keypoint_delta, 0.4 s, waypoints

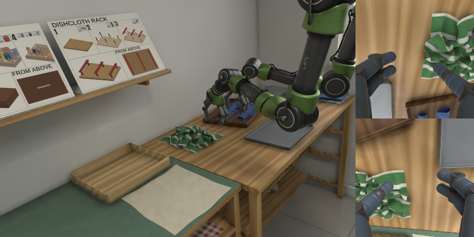R 236 481 1341, -9 99 10, 71 14 -69, 66, tips 0 -42 145, 12 41 146, -12 41 146. L 114 483 1215, -10 99 10, -71 -14 69, 56, tips 0 37 145, 12 -36 146, -12 -36 146. Base. Camera 635, -4 35 94, 99 12 0

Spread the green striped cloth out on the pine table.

R501500501503501497496500503t500500500i500500500m500500500 L501500501496499503503500497t500500500i500499501m500500500 B491568490
